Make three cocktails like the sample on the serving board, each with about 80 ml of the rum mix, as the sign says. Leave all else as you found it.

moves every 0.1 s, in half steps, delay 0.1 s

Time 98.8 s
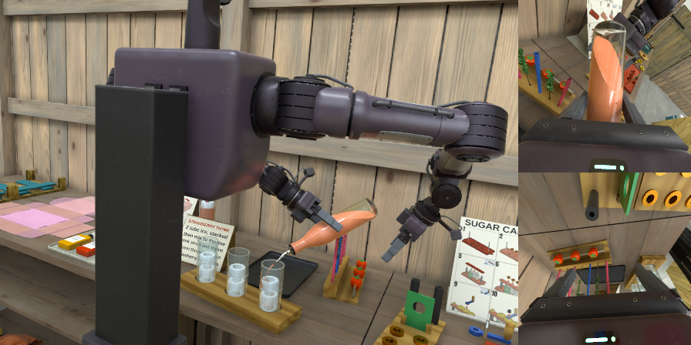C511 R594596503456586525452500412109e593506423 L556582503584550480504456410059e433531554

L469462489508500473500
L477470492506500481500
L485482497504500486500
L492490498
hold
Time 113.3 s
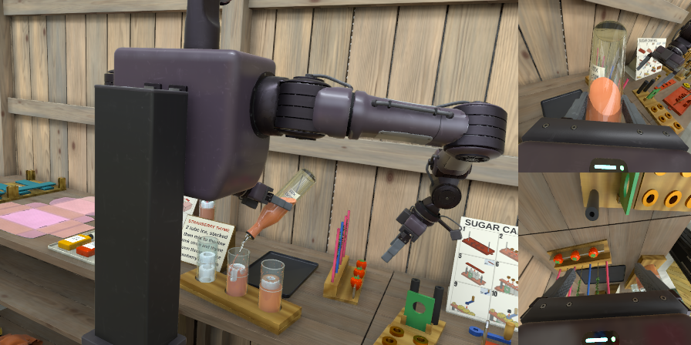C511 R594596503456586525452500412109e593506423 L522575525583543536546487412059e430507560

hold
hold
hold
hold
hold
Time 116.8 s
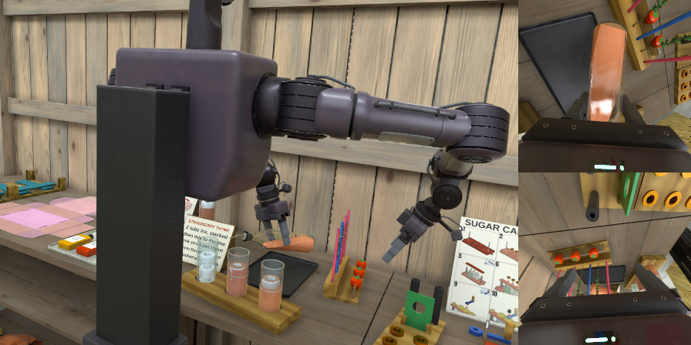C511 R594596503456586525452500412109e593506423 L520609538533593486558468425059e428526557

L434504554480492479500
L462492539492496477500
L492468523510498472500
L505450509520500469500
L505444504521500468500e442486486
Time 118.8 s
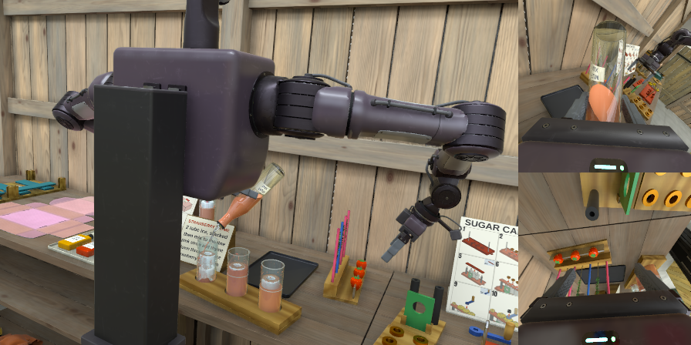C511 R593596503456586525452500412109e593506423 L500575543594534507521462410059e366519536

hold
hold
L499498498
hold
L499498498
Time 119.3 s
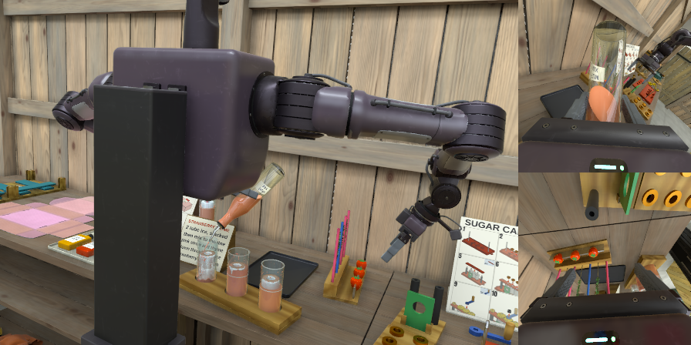C511 R593596503456586525452500412109e593506423 L500575543594534507521462410059e366519536

hold
hold
hold
hold
hold
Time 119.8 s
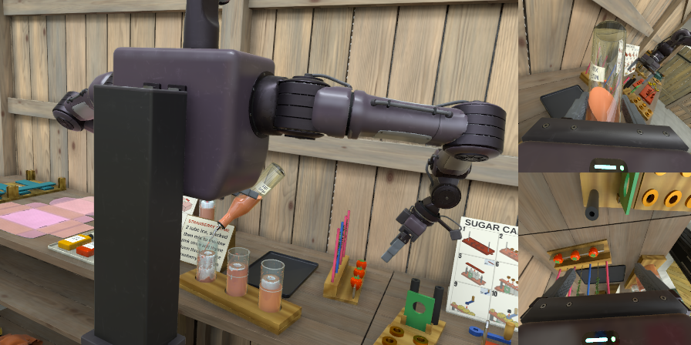C511 R593596503456586525452500412109e593506423 L500575543594535507521462410059e366519536

hold
hold
hold
hold
hold
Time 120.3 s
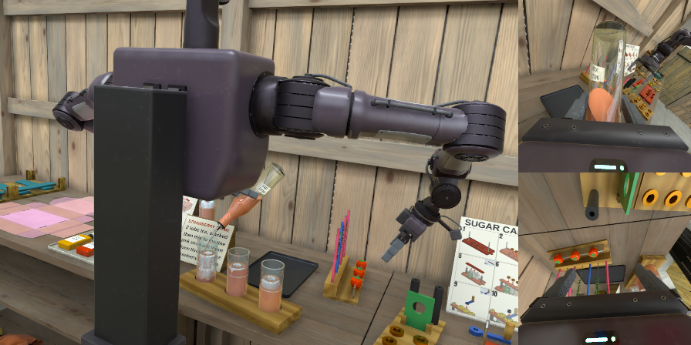C511 R593596503456586525452500412109e593506423 L500575543594535507521462410059e366519536

hold
hold
hold
hold
hold
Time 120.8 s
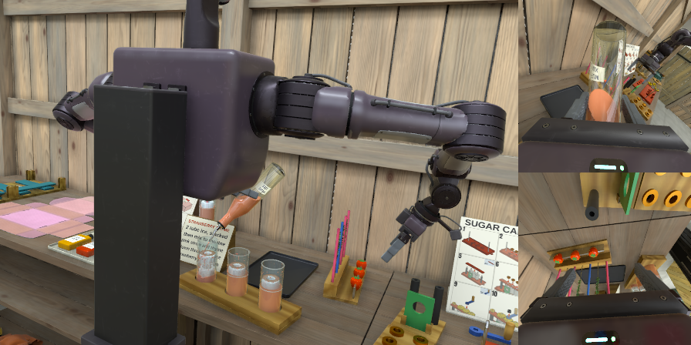C511 R593596503456586525452500412109e593506423 L500575543594535507521462410059e366519536

hold
hold
hold
hold
hold
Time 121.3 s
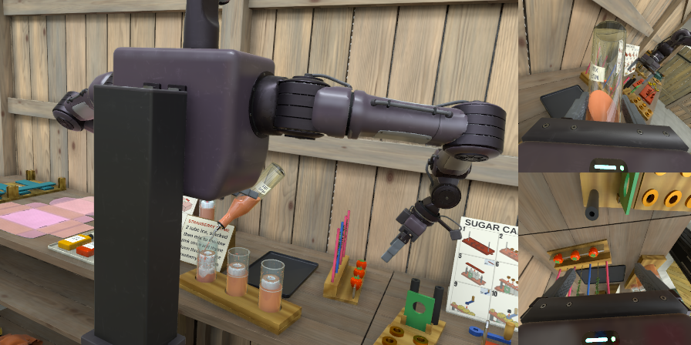C511 R593596503456586525452500412109e593506423 L500575543594535507521462410059e366519536

hold
hold
hold
hold
hold
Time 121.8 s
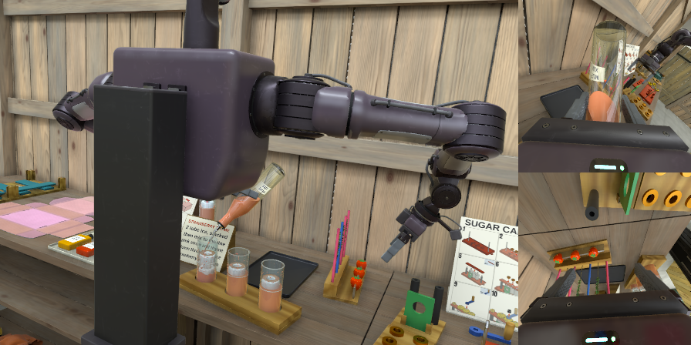C511 R593596503456586525452500412109e593506423 L500575543594535507521462410059e366519536

hold
hold
hold
hold
hold
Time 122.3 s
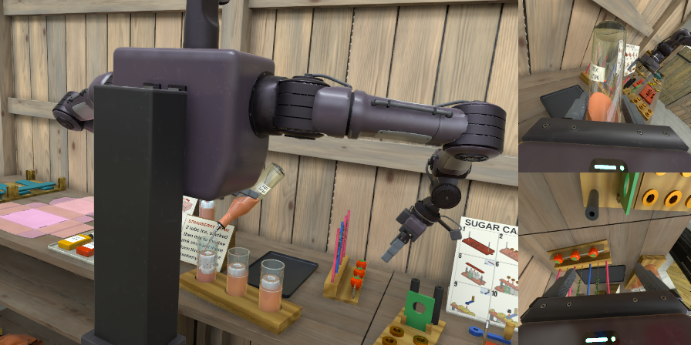C511 R593596503456586525452500412109e593506423 L500575543594535507521462410059e366519536

hold
hold
hold
hold
hold
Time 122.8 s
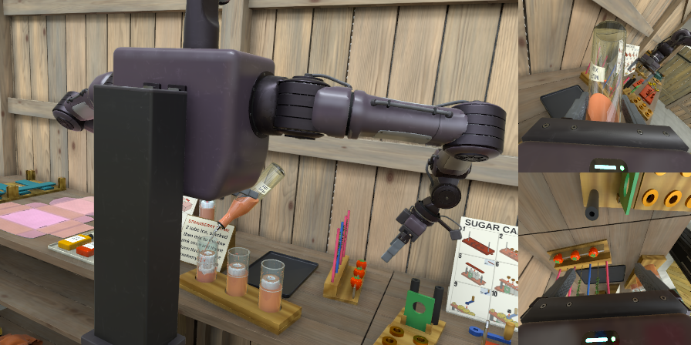C511 R593596503456586525452500412109e593506423 L500575543594535507521462410059e366519536

hold
hold
hold
hold
hold
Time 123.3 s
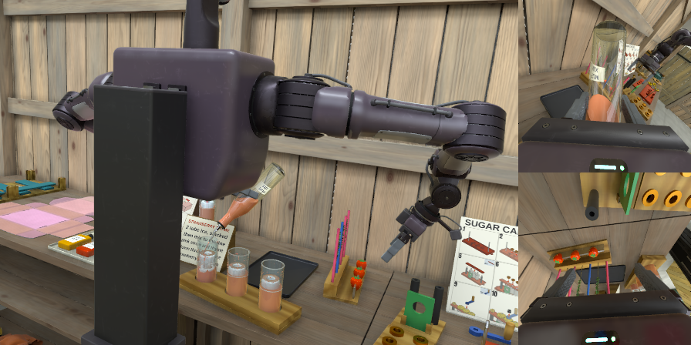C511 R593596503456586525452500412109e593506423 L500575543594535507521462410059e366519536

hold
hold
hold
hold
hold
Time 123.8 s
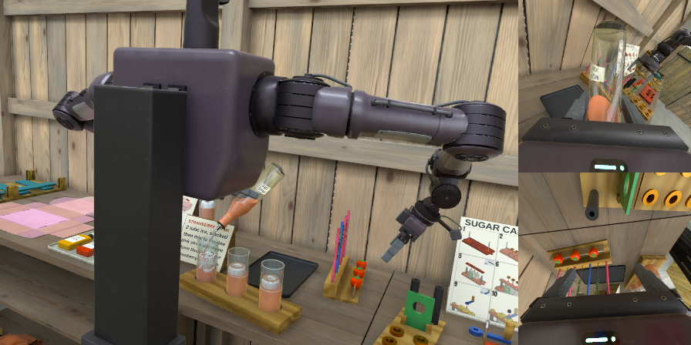C511 R593596503456586525452500412109e593506423 L500575543594535507521462410059e366519536

hold
hold
hold
hold
hold
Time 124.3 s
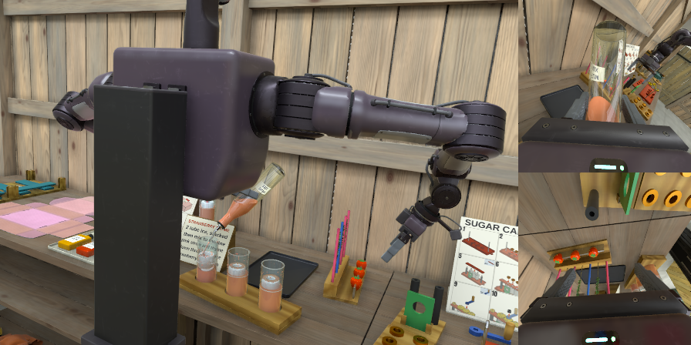C511 R593596503456586525452500412109e593506423 L500575543594535507521462410059e366519536

hold
hold
hold
hold
hold
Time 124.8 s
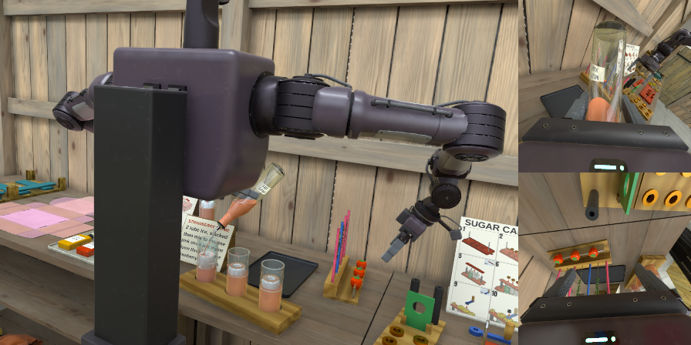C511 R593596503456586525452500412109e593506423 L500575543594535507521462410059e366519536

hold
hold
hold
hold
hold
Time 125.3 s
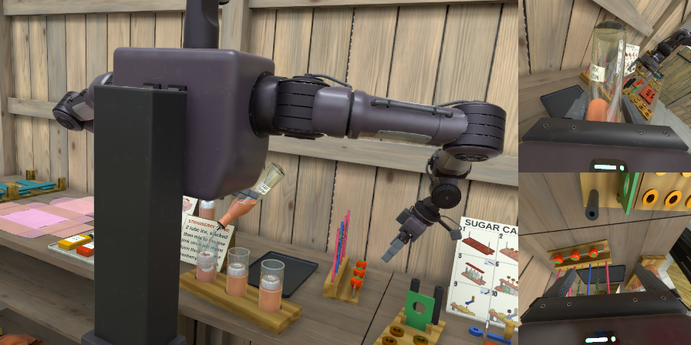C511 R593596503456586525452500412109e593506423 L500575543594535507521462410059e366519536

hold
hold
L497500499
L501504502497500504500
L506510506494500510500
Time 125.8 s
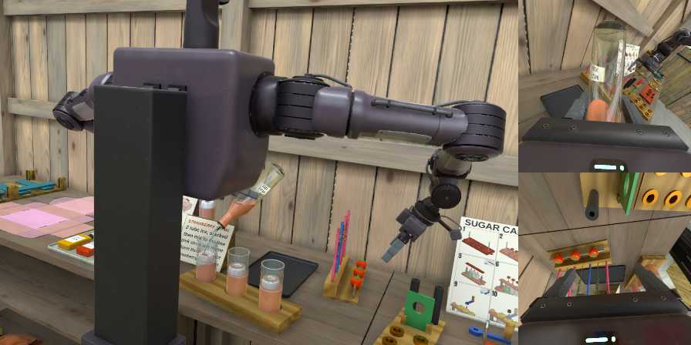C511 R593596503456586525452500412109e593506423 L500576543593535507521461410059e366519536

L514522513489500517500
L521534518484500525500
L524540519481500528500
L521544518480500531500
L517548514480500531500e563508541
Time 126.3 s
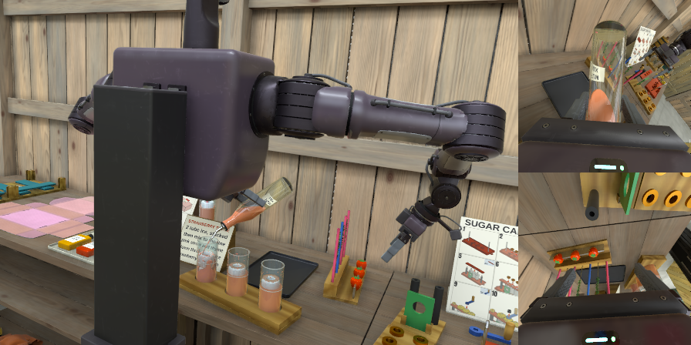C511 R593596503456586525452500412109e593506423 L506585548584554501530455416059e374522542

L515548510480500531500
L508550507480500531500
L503550501480500531500
L498550496480500531500
L494550494479500529500
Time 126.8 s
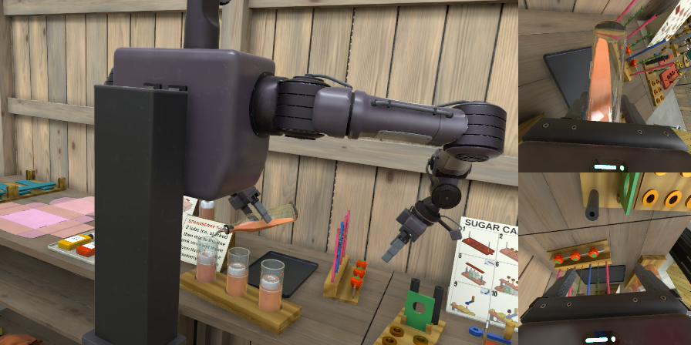C511 R593596503456586525452500412109e593506423 L509599550564576488545450426059e391525552

L489548492479500529500
L485538490480498527500
L480502493479492511500
L476472493478486498500
L480472497485488494500
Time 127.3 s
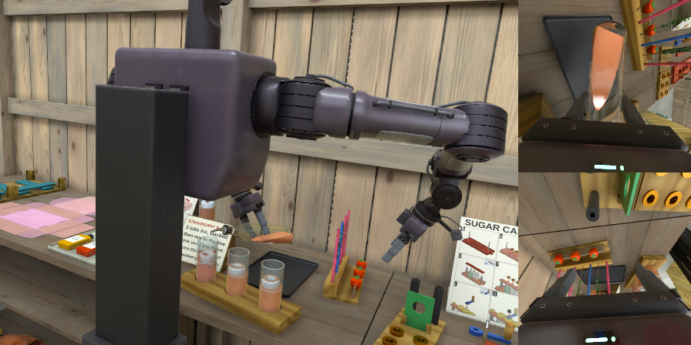C511 R594597503456586525452500412109e593506423 L506607548548583473558446439059e403527555

hold
hold
hold
hold
hold
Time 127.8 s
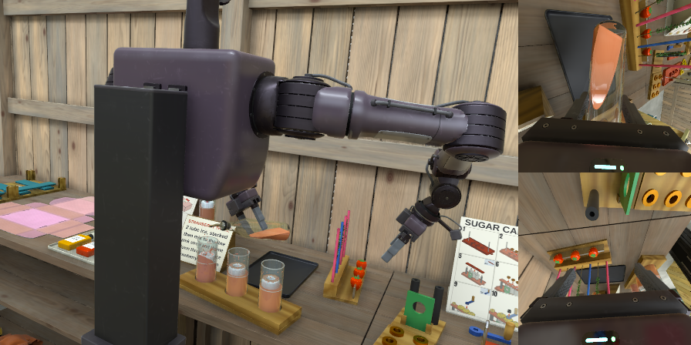C511 R594596503456586525452500412109e593506423 L505605548551581471559443443059e399526554

hold
L487472498491490491500
L479450495482478483500
L476444493477474483500
L479446491475476484500
